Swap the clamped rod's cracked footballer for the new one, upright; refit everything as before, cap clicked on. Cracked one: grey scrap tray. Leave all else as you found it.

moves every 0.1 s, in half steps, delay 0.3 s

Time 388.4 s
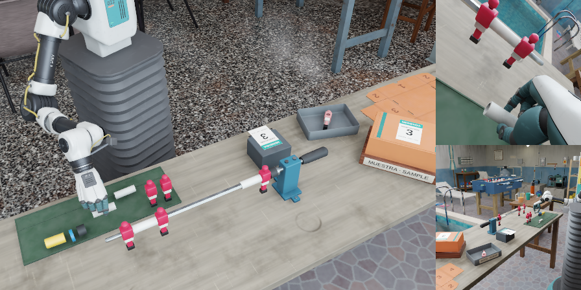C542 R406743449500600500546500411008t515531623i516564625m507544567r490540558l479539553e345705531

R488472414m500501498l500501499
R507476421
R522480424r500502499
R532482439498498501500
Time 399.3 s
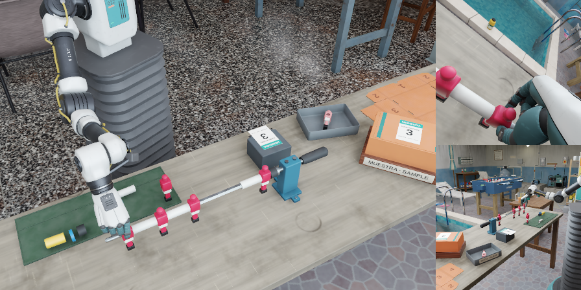C542 R430732425499600506547506412014t515527624i515567625m507545563r490542556l478542551e386693515

R490446532492502499500t500498500i500502500m500500506r500498507l500499504
R484476555494502500500i500499500m500500506r500500504l500499503
R478506576m500499505r500500503
R475530589r500500502l500500502
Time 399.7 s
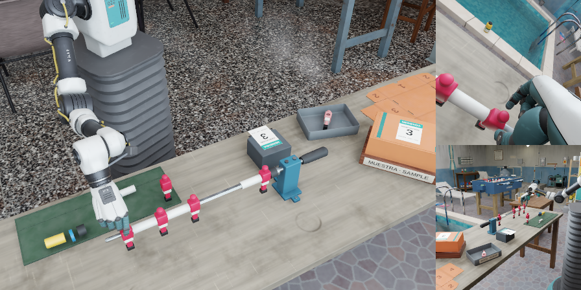C542 R430724426500600502547502412024t515520624i515574625m507544568r490542559l479540554e382696516

R475544594r500500502l501500502
R476556599507498502500i503480500m500500501r500500502
R480556595r500500502l501500502
R483544592503496500500i500498500
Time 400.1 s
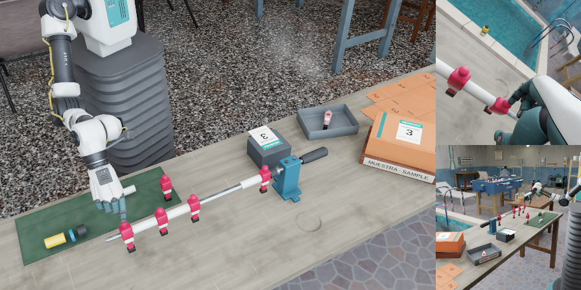C542 R426723439502600496546496411033t515520624i512594625m507543573r490541563l478539557e370706525

R484546597501496502500i500501500
R484548597501496502500r500499501l500500501
R484548597500496500500
R485546591500496500500
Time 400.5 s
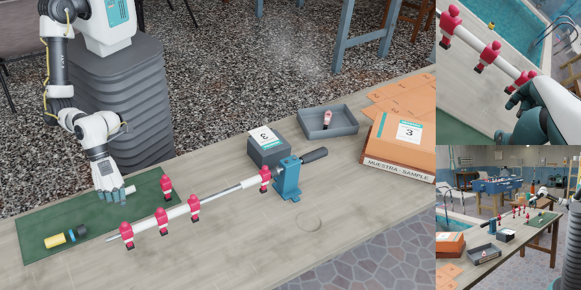C542 R421734458500600499547499412022t515521624i515571625m507543574r490541565l479539559e359714539

R486540582502496499500
R491530565
R493522545501498502500
R499512524
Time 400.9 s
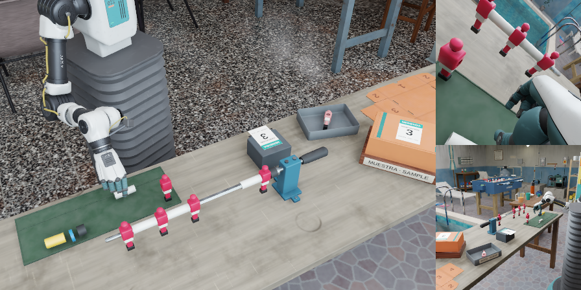C542 R418744476500600499550499413022t515521624i515572625m507543574r490540566l478539560e353719556

R501504510
hold
hold
hold
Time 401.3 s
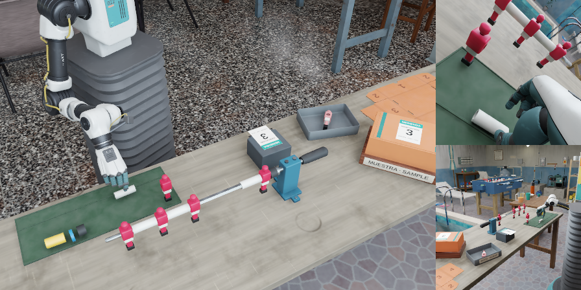C542 R416748484500600500551500414022t515521624i515572625m507543574r490540566l478539560e352720562

hold
R503498500
hold
hold
R503498500
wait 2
